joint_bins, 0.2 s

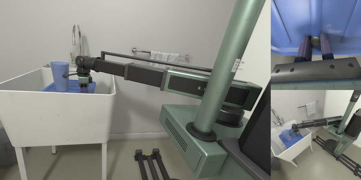R joints -57 160 161 0 -90 -43, 439 606 259, 0 0 -100, 99 17 0, 23. Torso joints 522. Base. Camera -311 470 563, 91 -23 -34, -20 -97 13

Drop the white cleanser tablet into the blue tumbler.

128 128 128 128 128 128 54 128 128 128 128
